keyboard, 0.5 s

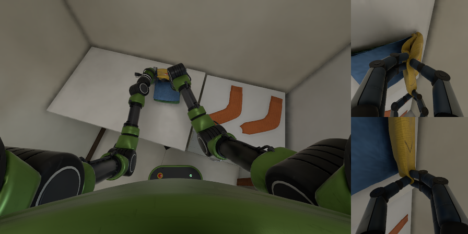R 14 750 591, 6 64 76, 7 -76 64, 0, tips 0 -5 140, 12 7 144, -12 7 145. L -121 750 606, 19 77 61, 23 -64 74, 0, tips 0 8 141, 12 -10 145, -12 -9 145. Base. Camera 1657, 0 92 40, 100 0 0

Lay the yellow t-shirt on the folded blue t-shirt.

R> a2 f23 s25 k1 j1 L> a2 f24 s25 k1 j1 x1
